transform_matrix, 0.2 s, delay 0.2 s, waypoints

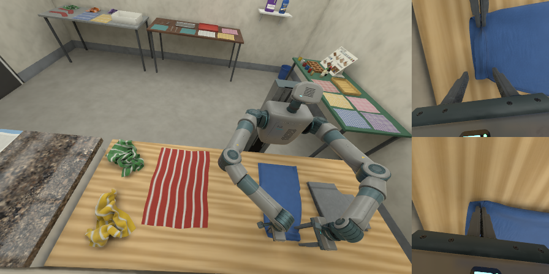R 715 -149 821, 0 24 -97, -100 1 0, 3. L 737 -6 844, 0 -20 -98, -100 1 0, 65. Base. Camera 865 -602 1752, -63 5 -77, -5 99 11
right matrix: -0.009 -1.000 0.003 0.715 -0.971 0.010 0.238 -0.149 -0.238 -0.001 -0.971 0.821; gripper: 0.003
left matrix: -0.009 -1.000 -0.001 0.737 -0.979 0.009 -0.203 -0.006 0.203 -0.001 -0.979 0.844; gripper: 0.065
base: 0.000 0.000 0.000

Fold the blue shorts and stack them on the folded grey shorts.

right matrix: -0.007 -1.000 0.002 0.714 -0.971 0.008 0.239 -0.145 -0.239 0.000 -0.971 0.818; gripper: 0.000
left matrix: -0.008 -1.000 -0.002 0.736 -0.977 0.008 -0.213 -0.004 0.213 0.000 -0.977 0.844
